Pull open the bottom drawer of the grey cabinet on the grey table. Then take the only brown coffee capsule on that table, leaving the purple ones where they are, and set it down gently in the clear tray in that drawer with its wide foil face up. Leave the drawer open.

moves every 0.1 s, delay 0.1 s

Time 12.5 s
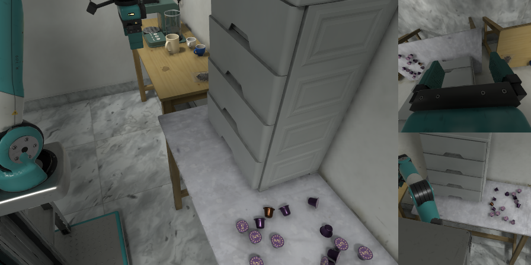C543 R454593453500600500464500593094e418525387

hold
R502502497498498500500
R506505494495495500500
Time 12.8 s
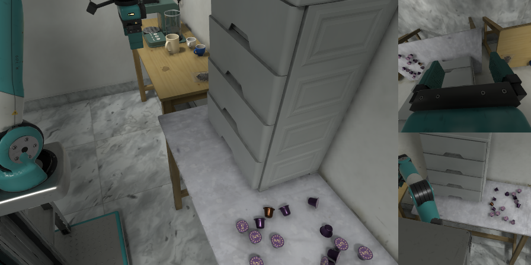C543 R454593453500600500464500593094e418525387

R511510490492491500500
R514513487490488501500
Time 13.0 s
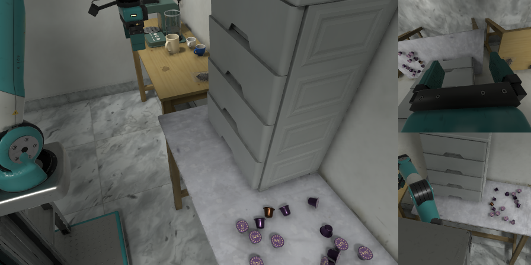C543 R456595451500600495459505591094e418525388

R514515485489487502500
R514517484488486502500
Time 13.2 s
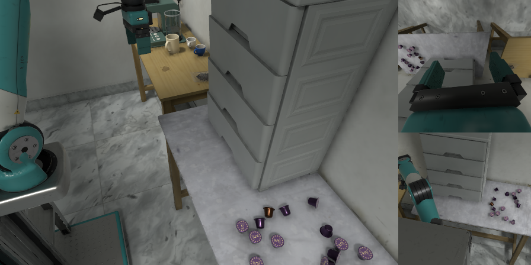C543 R459598448500599487450511586094e420527390

R514517484488486502500
R513519484488485503500
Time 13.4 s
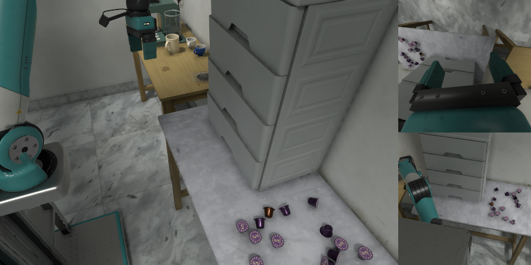C543 R463602445500598478441518579094e421529394

R512519483489486504500
R511519483489486504500
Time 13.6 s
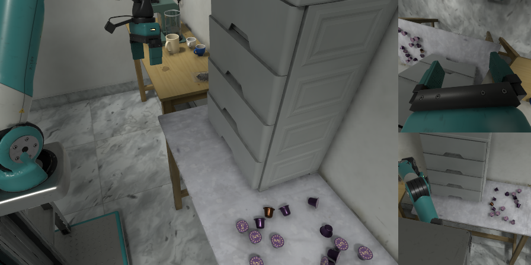C543 R466607440500595468431523568094e424533400

R511520482489485504500
R511520483489485504500
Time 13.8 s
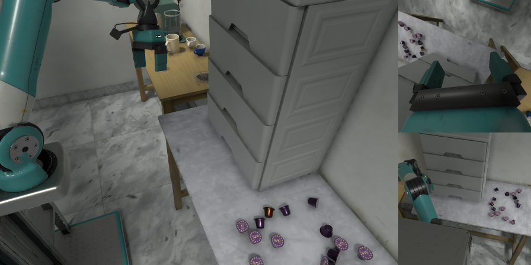C543 R468610437500593462425525561094e425535402

R511521482489485504500
R511521483489485504500
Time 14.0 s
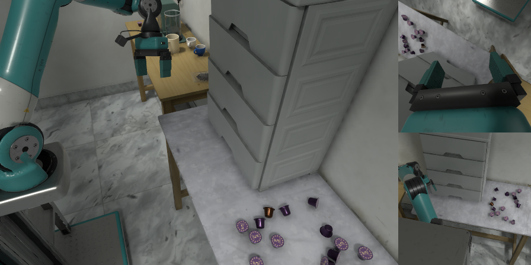C543 R470614433502589455417527550094e427538405

R512520483489485504500
R513520483488485504500
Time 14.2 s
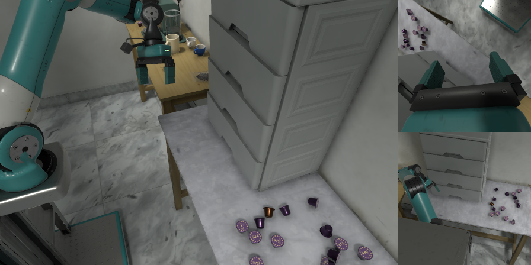C543 R473619430504586448412527538094e428541409

R512519483488485503500
R512519484489486503500
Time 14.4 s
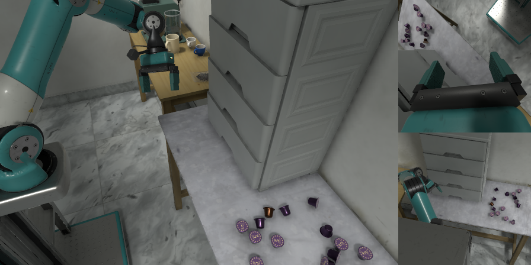C543 R476624425509580440406527522094e431547413

R513519485489486503500
R513519485488485504500
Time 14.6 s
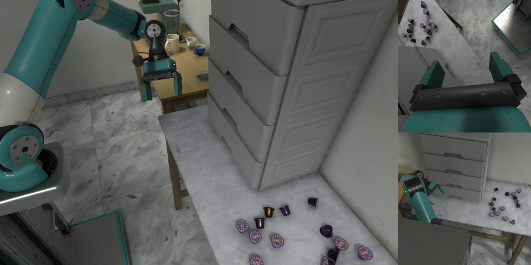C543 R478627422512576436404527513094e432548414

R512519486488485504500
R513520487488486503500
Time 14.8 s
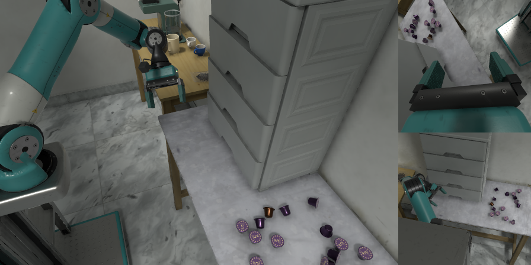C543 R481632419518570431403524499094e433552417

R514519488489486503500
R514519489489486503500
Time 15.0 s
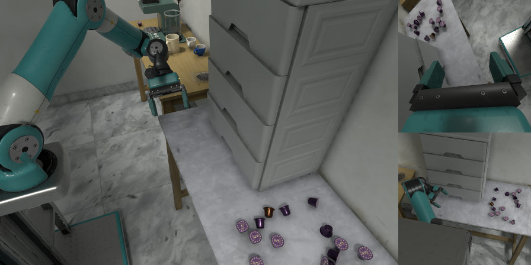C543 R485637415525563427403520484094e435558420

R515520489489486504500
R516521490488485504500
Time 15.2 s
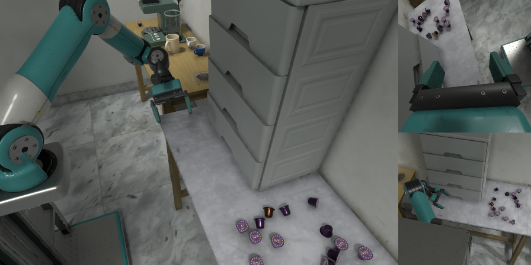C543 R487640414530559425405517475094e436560421

R516520491488486504500
R517520492488486504500
